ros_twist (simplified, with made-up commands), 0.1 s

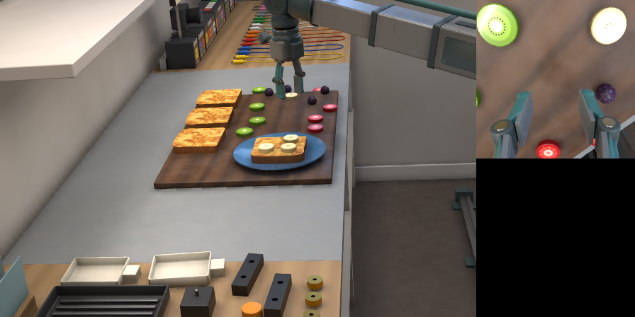R 670 -353 916, 0 0 -100, -71 -71 0, 45. Base. Camera 446 1508 1538, 18 -90 -39, -98 -15 -10

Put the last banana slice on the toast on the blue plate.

twist: {linear: {x: 0.028, y: -0.179, z: -0.009}, angular: {x: 0.00, y: 0.00, z: 0.00}}
gripper: {position: 0.045}
cmd_vel: {linear: {x: 0.000, y: 0.000}, angular: {z: 0.00}}
